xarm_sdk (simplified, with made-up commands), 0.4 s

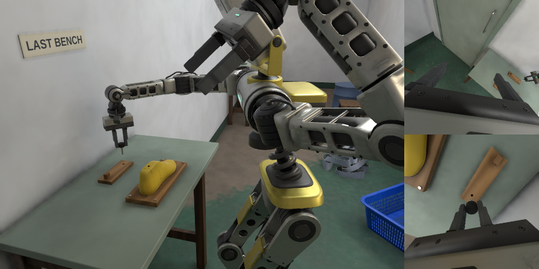R 568 -220 111, 0 0 -100, 87 49 1, 26. L 227 383 502, 74 10 -66, 21 -97 9, 110. Base. Camera 212 865 592, 2 -92 -38, -100 -1 -2
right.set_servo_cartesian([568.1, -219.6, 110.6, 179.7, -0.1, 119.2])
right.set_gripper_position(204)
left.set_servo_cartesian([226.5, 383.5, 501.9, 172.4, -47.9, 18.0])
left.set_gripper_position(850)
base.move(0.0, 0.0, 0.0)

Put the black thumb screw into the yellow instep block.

right.set_servo_cartesian([529.7, -171.8, 179.3, 179.8, 0.0, 127.9])
right.set_gripper_position(2)
left.set_servo_cartesian([226.4, 383.6, 501.9, 172.4, -47.9, 18.0])
base.move(-0.1, 0.0, 0.0)
